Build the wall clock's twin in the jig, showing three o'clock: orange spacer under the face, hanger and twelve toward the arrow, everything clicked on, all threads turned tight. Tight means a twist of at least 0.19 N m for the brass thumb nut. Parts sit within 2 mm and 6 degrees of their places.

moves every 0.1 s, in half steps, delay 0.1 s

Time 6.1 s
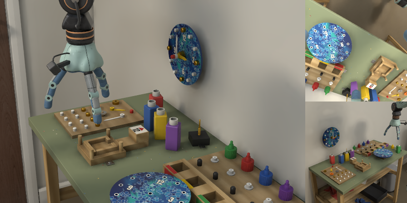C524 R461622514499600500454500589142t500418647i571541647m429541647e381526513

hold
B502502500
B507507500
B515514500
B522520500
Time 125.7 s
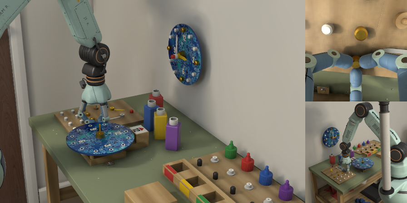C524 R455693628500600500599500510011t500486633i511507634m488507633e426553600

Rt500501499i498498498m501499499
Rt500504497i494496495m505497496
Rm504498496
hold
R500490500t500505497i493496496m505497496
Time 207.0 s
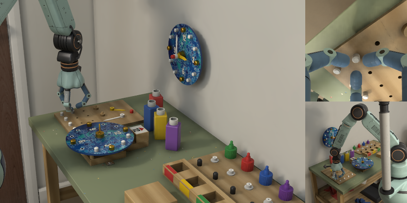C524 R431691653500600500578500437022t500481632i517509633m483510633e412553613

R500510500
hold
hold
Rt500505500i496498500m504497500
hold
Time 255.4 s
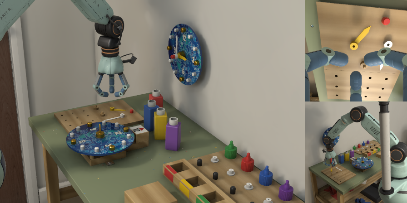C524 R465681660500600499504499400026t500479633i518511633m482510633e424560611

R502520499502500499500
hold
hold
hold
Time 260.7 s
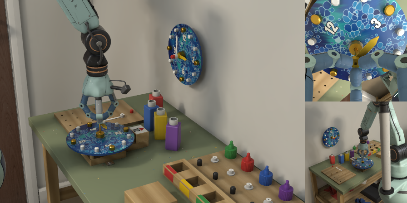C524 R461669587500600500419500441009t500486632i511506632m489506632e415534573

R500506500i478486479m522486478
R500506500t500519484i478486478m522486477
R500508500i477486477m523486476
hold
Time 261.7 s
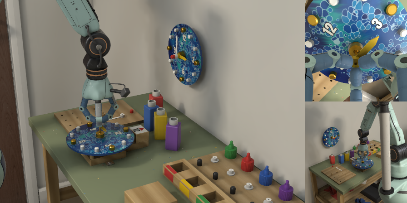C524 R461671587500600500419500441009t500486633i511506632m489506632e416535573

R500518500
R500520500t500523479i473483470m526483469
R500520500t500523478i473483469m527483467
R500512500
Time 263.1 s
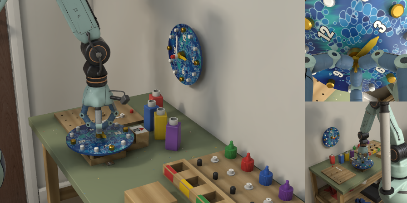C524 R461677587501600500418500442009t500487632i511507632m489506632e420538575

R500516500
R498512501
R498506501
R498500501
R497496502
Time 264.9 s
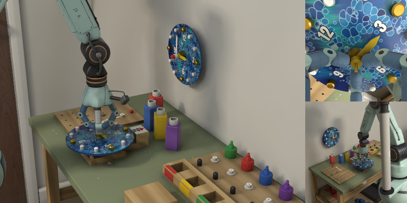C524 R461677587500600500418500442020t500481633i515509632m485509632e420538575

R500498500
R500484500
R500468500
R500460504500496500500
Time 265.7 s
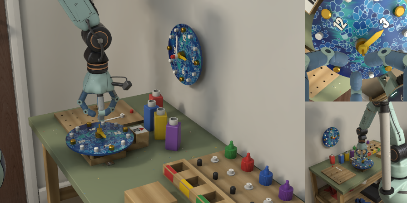C524 R461668590500600500425500434026t500479633i518511632m482510632e414534574

R510492547500432500500
R511494544500430500500
R509498541500428500500
R508500539500428500500
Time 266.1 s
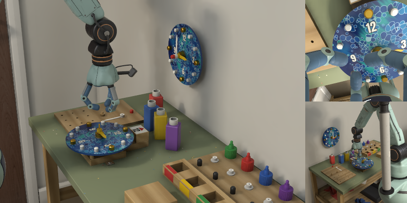C524 R464666601500600500472500404026t500479633i518511632m482510632e414535577

R508500539500426500500
R508500539500426500500
R507500537500428500500
R509502536502428499500
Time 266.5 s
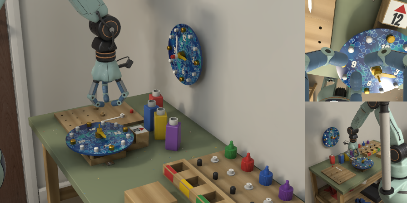C524 R466666609500600499527500404026t500479633i518511632m482510632e416537581

R508502535500428500500
R508504535500428500500
R508504535500428500500
R508504535500428500500
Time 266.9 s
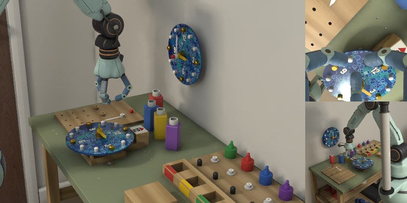C524 R468666617500600500572500431026t500479633i518511632m482510632e418539584

R508504535500426500500
R508506535500428500500
R508508535500428500500
R506508536500428500500
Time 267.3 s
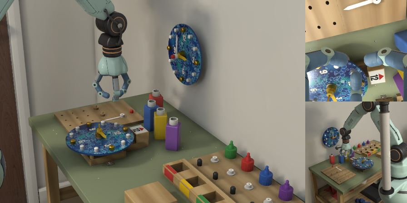C524 R470667624500600499598500479026t500479633i518511632m482510632e420542588

R506508536500428500500
R509510536500428500500
R510512538500428500500
R508516539500426500500
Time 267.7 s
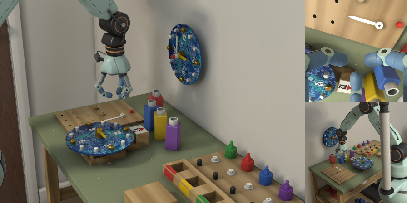C524 R472669632500600499594500533026t500479633i518511632m482510632e422546593

R508518539500428500500
R509522541500428500500
R510528542500432500500
R508542539502448499500
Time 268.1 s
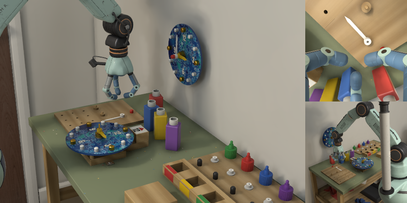C524 R473673640500600499568501573026t500479633i518511632m482510632e425552598

R507552533502466499500
R504550519500484500500
R501540506
R500522500
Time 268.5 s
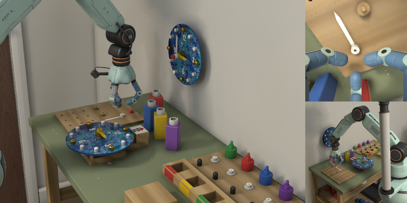C524 R475684647500600499545501589026t500479633i518511632m482510632e429560604

hold
hold
hold
R500508500
R501518497
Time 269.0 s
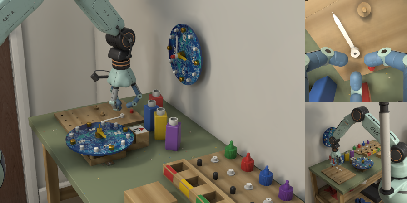C524 R475686646500600499545501589026t500479633i518511632m482510632e430561605

R501526497
R500528500
R500526500
R500518500t500506500i496497500m504498500
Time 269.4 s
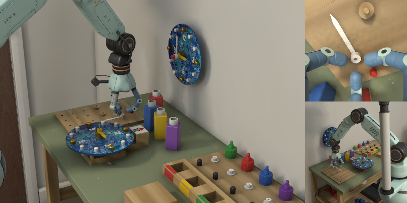C524 R475691646500600499545501589026t500479633i518511632m482510632e432564606

R500510500
Rt500505500i496498500m504498500
Rt500504500i496498500m504498500
Rt500504500i496498500m504497500
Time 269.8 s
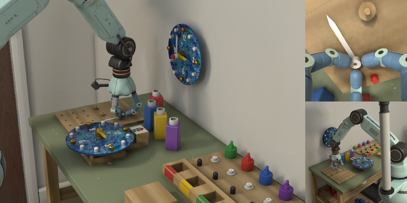C524 R475693646500600499545500589017t500484633i515508632m485509632e432566607

Rt500504500i496498500m504497500
Rt500499500i499500500m502499500
Rt500502498i496498497m504498497
R499500498t500503497i495497496
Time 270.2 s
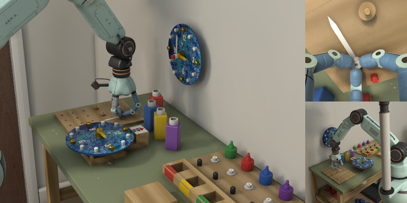C524 R475693646500600500545500589011t500487633i512507633m488507633e432566607

R499488498t500504498m505497497
R500474500500502500500
R500458496500516500500t500504498i495497497m505497496
R499446489500534500500m506496496
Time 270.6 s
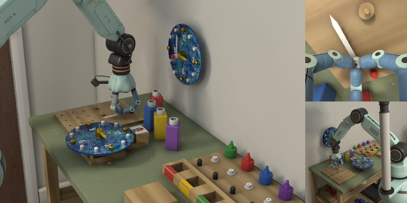C524 R475690646500600499546500589010t500487632i511507632m489507633e431564606

R496444481501552502500t500505497i494496496m507496495
R494446473501566502500
R493452467500572500500t500506496i492495495m508495494
R492460465500572500500m509495493
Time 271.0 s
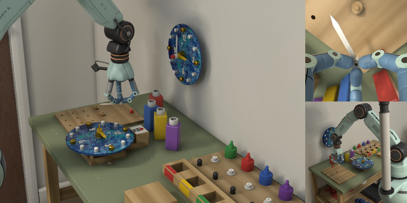C524 R474677641500600500579500561010t500487632i511507632m489507633e427555601

R491468464500572500500t500507496i491494494m510494493
R492472461500572500500t500508495i491494493m510494492
R492474461500572500500i490494493m511494492
R492478461500572500500
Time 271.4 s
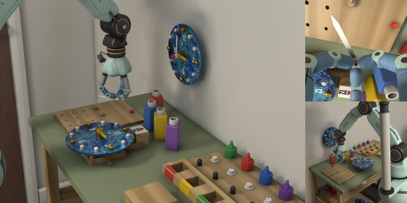C524 R472670633500600500599500511010t500487633i511507632m489507633e423548595

R492480461499574503500
R491482459499572503500
R491484459500572500500
R491486459500574500500
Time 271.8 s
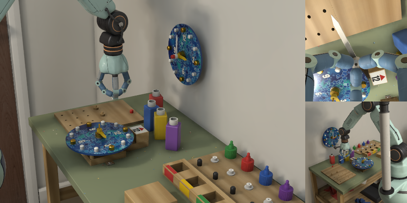C524 R470667626500600500594500465009t500487633i511507633m489507633e420543589

R491486459500572500500
R492488458498570501500
R491490457498572501500
R491490455500572500500
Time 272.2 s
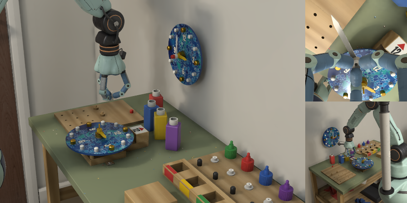C524 R468663616500600500556500417009t500487633i511507633m489507633e417539584

R490492453500574500500
R489494451500574500500
R489496449500572500500
R487496445500572500500
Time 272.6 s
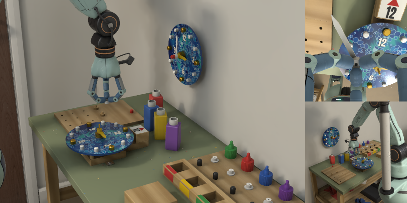C524 R466662607500600500511500401009t500487633i511507633m489507633e414535579

R486500443498568501500
R486506439498564501500i491493492m511493491
R488514442500544500500
R490522450500520500500
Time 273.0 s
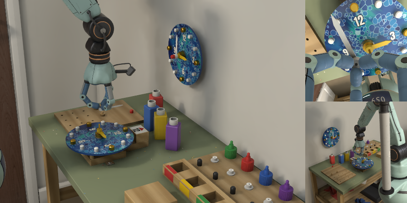C524 R462662593500600500456500410009t500487633i511507632m489507633e411533574

R494530469
R499530489
R500518500
hold
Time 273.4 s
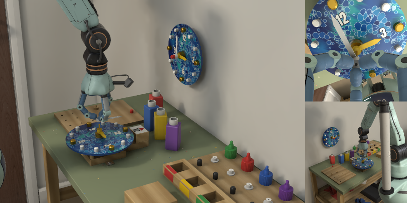C524 R461668587500600500452500412009t500487633i511507632m489506633e414534572

hold
R499500498500502500500
hold
hold
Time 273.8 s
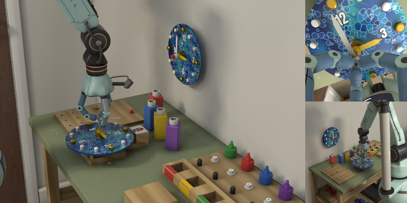C524 R461668587500600500452500412009t500487633i511507632m489506633e414534573

R500502500500496500500t500510492i488491490m514491488
R500504500500492500500t500518486i479486480m522487478
R500506500500490500500t500521482i475484473m526484471
R500510500500492500500t500522481i475484472m527484470
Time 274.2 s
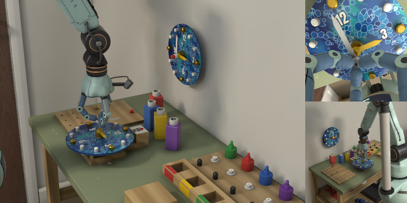C524 R461669587500600500455500411009t500487633i511507632m489506633e414534573

R500510500i474483471
R500506500t500522480m527484469
R500506500t500523479i473483470m528484467
R500508500
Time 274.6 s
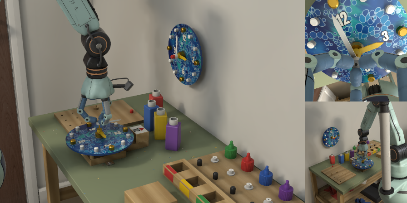C524 R461671587500600500457500410009t500487633i511507632m489506633e416535573

Ri473483468m528483466
hold
hold
R498508501
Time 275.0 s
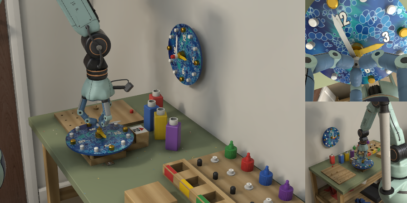C524 R461671587500600500457500410009t500487633i511507632m489506633e417535573

R498516501t500524478i473482468m529483465
R498514501
hold
hold
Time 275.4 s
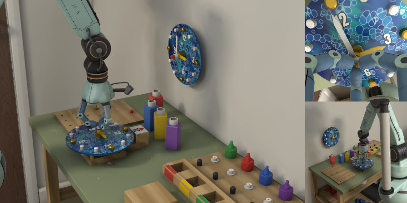C524 R461674587500600500457500410009t500488633i511507632m489507633e418536574

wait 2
R498504501
R498506501
R498510501
R498514501
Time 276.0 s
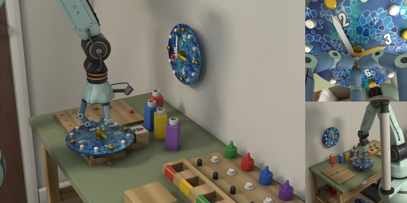C524 R461674587500600500457500410009t500488633i511507632m489507633e419537574

R498518501
Ri471483467m529483467
hold
R497512499
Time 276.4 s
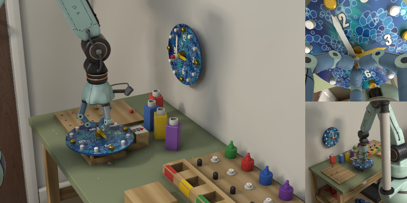C524 R461674587500600500457500410010t500488632i511507632m489507632e419537574

R498506501
R498500501
R498494501
R498494501
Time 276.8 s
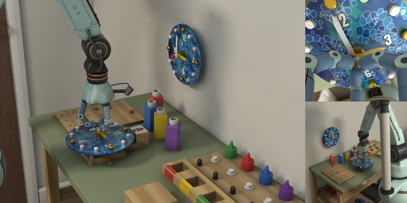C524 R461674587500600500457500410009t500488633i511507633m489507633e419537574

R498494501
hold
Rm529483465
R500498500
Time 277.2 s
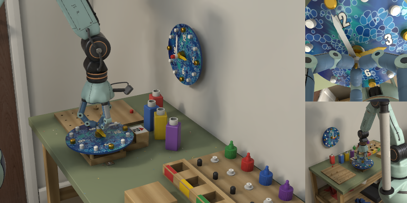C524 R461674587500600500457500410009t500488633i511507633m489507633e418536574

R502502499
R502504499t500519484i476486476m524486475
Rt500507495i491494493m510494493
R500502500t500499500i501500500m499500500
Rt500497500i503502500m497502500
